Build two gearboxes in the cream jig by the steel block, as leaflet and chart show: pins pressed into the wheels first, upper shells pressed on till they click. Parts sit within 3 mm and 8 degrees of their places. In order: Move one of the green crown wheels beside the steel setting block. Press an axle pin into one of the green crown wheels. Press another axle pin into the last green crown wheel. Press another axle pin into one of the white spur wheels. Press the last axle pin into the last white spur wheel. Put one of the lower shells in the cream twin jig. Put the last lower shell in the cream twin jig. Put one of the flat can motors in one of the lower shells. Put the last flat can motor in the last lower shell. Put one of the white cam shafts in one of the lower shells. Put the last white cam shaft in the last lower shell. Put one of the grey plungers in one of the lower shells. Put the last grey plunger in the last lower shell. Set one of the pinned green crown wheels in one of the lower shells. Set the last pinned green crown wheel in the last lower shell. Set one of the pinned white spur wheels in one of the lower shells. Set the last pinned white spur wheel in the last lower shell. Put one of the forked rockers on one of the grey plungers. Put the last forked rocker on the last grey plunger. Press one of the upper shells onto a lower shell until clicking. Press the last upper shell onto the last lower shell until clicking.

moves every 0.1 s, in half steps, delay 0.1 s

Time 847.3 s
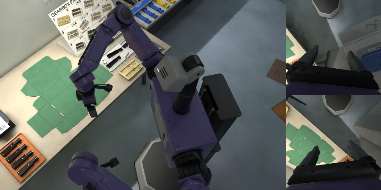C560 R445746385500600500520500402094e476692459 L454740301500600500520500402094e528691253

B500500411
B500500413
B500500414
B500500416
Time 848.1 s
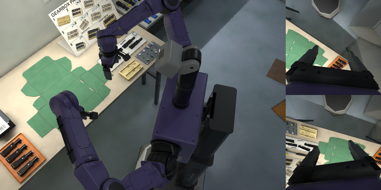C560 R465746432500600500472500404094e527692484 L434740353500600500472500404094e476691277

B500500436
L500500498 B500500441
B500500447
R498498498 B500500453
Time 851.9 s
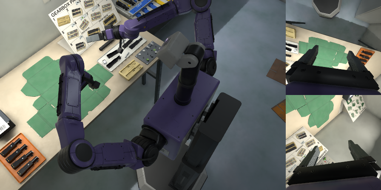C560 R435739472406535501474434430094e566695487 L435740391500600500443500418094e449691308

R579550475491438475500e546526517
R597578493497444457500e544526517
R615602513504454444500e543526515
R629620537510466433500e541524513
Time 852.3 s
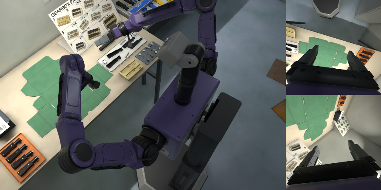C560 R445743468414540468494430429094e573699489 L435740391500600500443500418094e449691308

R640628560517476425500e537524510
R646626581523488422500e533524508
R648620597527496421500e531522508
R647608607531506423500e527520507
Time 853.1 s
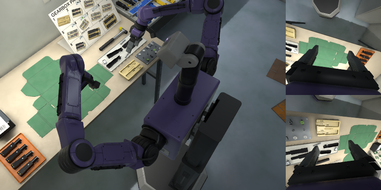C560 R486777491468591474461463416094e584706493 L435740391500600500443500418094e449691308

R596534590531518455500e512510501
R580522578528516463500e510508501
R563514562524512470500e506506501
R545508543516508480500e504504500
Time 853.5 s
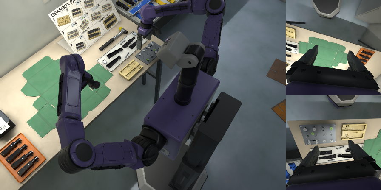C560 R502784505491599492446488416094e587709493 L435740391500600500443500418094e449691308

R527504525512506487500e502502500
hold
R506500505
hold
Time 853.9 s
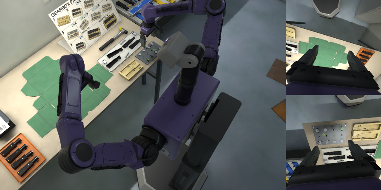C560 R508785511499600500443499418094e587709493 L435740391500600500443500418094e449691308

hold
hold
R505512507502520502500
R513526514505542507500
R524542523509576509500
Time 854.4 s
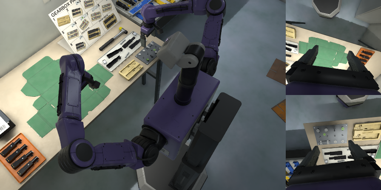C560 R508785511500600500441500419094e587709493 L435740391500600500443500418094e449691308

R531556530515602512460e529506495
R539564533519620512460e517496494
R541570533523628511460e497484494
R539566529526630505460e467462490
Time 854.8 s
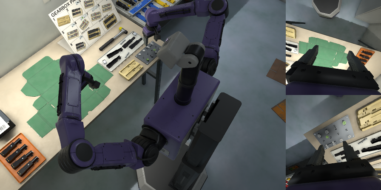C560 R512793515497600508411501454054e591710493 L435740391500600500443500418094e449691308

R535560524526628503476e437452491
R528548515522612499500e426452492
R521538510518590498500
R513524506510558499500
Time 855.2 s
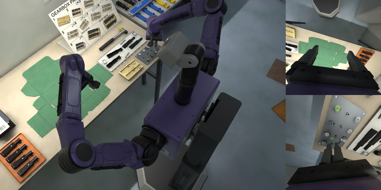C560 R518802519505598521402501520012e584704491 L435740391500600500443500418094e449691308

R508512503506532501500
hold
hold
hold
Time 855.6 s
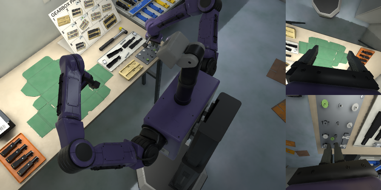C560 R519805520511597523410500544012e578701491 L435740391500600500443500418094e449691308

hold
R498516500500500498500
R498530500
R498532498
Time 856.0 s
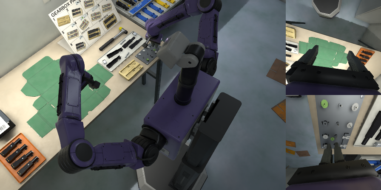C560 R519806520511597523410500544012e577701491 L435740391500600500443500418094e449691308

R498526500
R498516500
R500510500
R500506500
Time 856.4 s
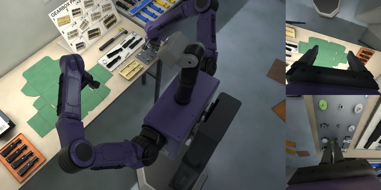C560 R519810520512597523410500544012e574702492 L435740391500600500443500418094e449691308

hold
hold
hold
R500500500500500500497
hold
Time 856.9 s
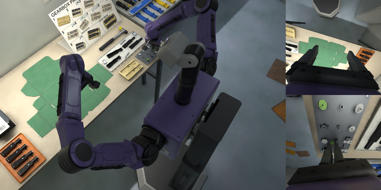C560 R519811520512597523410500544012e574702492 L435740391500600500443500418094e449691308

R500500500500500500497
hold
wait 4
R500494500
R500486498e512502499
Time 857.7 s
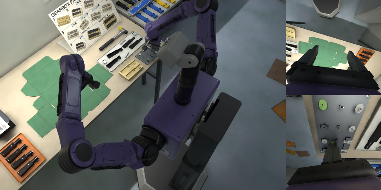C560 R519811520512597523410500544004e574702492 L435740391500600500443500418094e449691308

R497472488e515490494
R493462473
R484462450
R478472431
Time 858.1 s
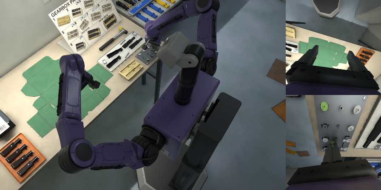C560 R518808519511597523410500544004e576701491 L435740391500600500443500418094e449691308

R478488429e476476485
R481500439
R488510460
R494512479
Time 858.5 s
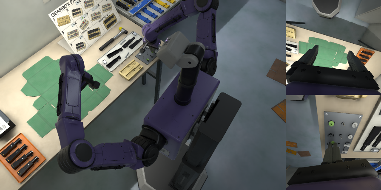C560 R515805509512596524410500544004e572697488 L435740390500600500443500418094e449691308

hold
hold
hold
hold
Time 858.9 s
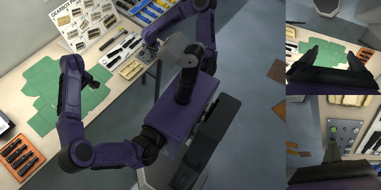C560 R515806506512597523410500544004e570697488 L435740391500600500443500418094e449691308

R500502500
R500504500
R500508500
R498510500
R500510500
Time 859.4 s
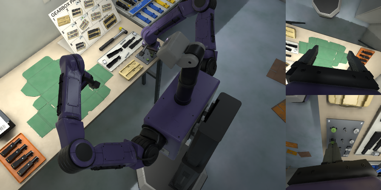C560 R515807506512597523410500544004e570697488 L435740391500600500443500418094e449691308

R500510500
R500508500
hold
hold
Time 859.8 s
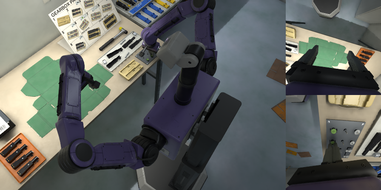C560 R515808506512597523410500544004e569698489 L435740391500600500443500418094e449691308

hold
R500500500500500500510
R500500500500500500507
hold
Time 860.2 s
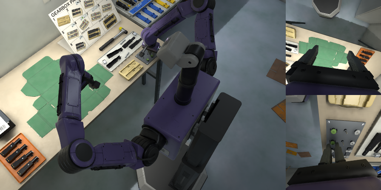C560 R514808506512597523410500544014e569698489 L435740391500600500443500418094e449691308

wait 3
R500494500
R498486500498496502500
R490478499494472503500e536508504
R478474497488444503500e555526514
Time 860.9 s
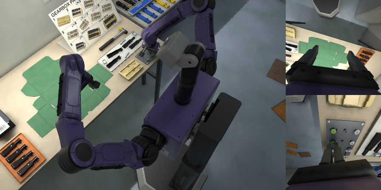C560 R514808506512597523410500544011e569697489 L435740391500600500443500418094e449691308

R458478495482406502500e560546525
R443482491476378501500e549562532
R435490490472360499500e526568533
R433496488470354495500e498564532
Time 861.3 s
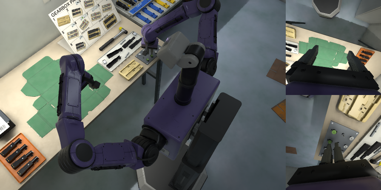C560 R509804505502598518400501506011e577703492 L435740391500600500443500418094e449691308

R445504490475366491500e477552526
R457508489479386490500e465538520
R475510493487422492500
R487506494
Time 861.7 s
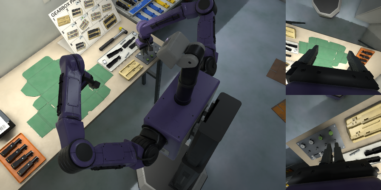C560 R500804504499600503421501438011e576711496 L435740391500600500443500418094e449691308

hold
R498500498
hold
hold
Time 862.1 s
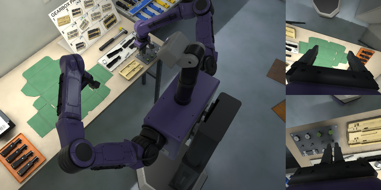C560 R499805503500600500434500425011e573713497 L435740391500600500443500418094e449691308

R500510500
R502520500
R502522500
R500518500
R500512502
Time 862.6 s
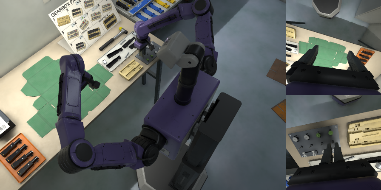C560 R499807503501600500434500425011e573713497 L435740391500600500443500418094e449691308

R500510500
hold
R500504500
hold
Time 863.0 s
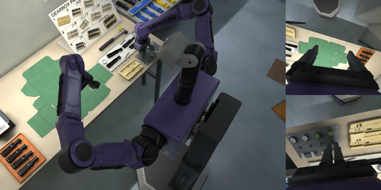C560 R499809503500600500434500425011e572714497 L435740391500600500443500418094e449691308

R500500500500500500489
R500500500
hold
hold
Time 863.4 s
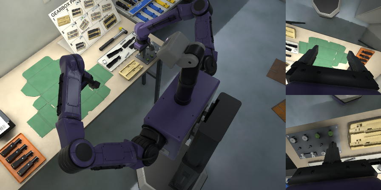C560 R499809503500600500434500425001e572714497 L435740391500600500443500418094e449691308

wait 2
R500492500
R502482498
R512468487
R525462477
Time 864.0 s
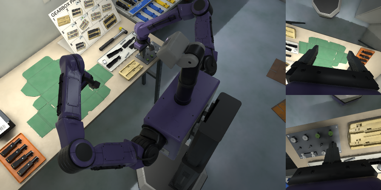C560 R499808503500600500434500425001e572713497 L435740391500600500443500418094e449691308

R534464468e553496494
R538474468e553500494
R529488475500500500500
R516500486
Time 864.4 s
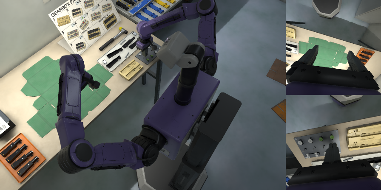C560 R503803499500600500434500425001e579712496 L435740391500600500443500418094e449691308

hold
hold
hold
hold
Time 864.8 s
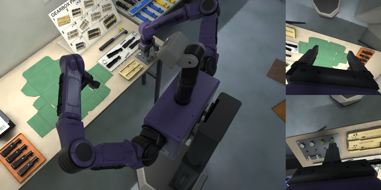C560 R505803497500600500434500425001e581713496 L435740391500600500443500418094e449691308

R502504500
R502508500
R502512500
R500512500
R500512500
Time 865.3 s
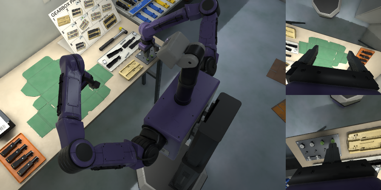C560 R505804497500600500434500425001e581713496 L435740391500600500443500418094e449691308

R500510500
hold
hold
hold
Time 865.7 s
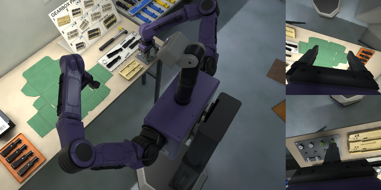C560 R505806497500600500434500425001e580713496 L435740391500600500443500418094e449691308

hold
R500506500
R500512500
R500518500
R502520500
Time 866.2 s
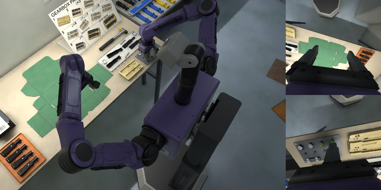C560 R505807497500600500434500425001e580713496 L435740391500600500443500418094e449691308

R502520500
R504520500
R504522500
hold
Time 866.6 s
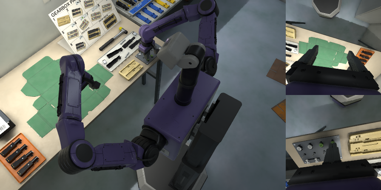C560 R505808497500600500434500425001e579714497 L435740390500600500443500418094e449691308

hold
hold
R502510500
R500502500
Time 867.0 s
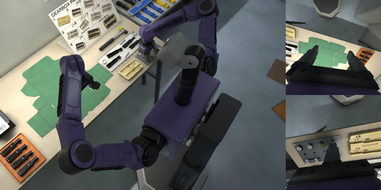C560 R505808497500600500434500425001e579714497 L435740390500600500443500418094e449691308

R500500500
R500500500500500500510
hold
hold
